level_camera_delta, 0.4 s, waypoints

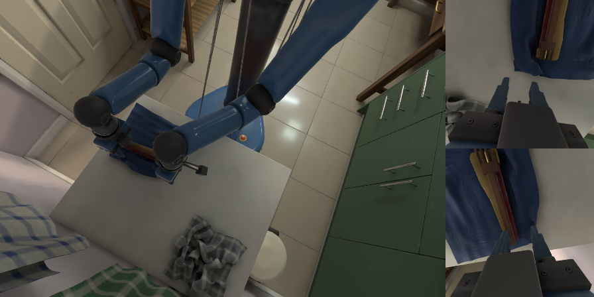R -280 683 207, -3 100 -9, -39 -9 -92, 41. L -107 678 118, -10 99 -11, 44 14 89, 41. Base. Camera 1521, 8 95 30, 100 -8 0

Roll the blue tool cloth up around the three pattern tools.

R449500498499503501504 L480504497498499497504 B500500500
